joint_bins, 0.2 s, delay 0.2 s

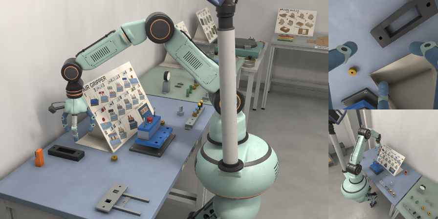R joints -25 32 83 -4 58 93, 496 238 117, -1 0 -100, 41 -91 0, 84, tips 0 -50 147, 43 25 147, -43 25 147. Torso joints 272. Base. Camera -218 1279 768, 30 -86 -41, -94 -34 3

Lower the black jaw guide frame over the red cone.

130 139 115 129 131 147 151 128 128 128 128 128 128 128 128 128 128 128 128 128
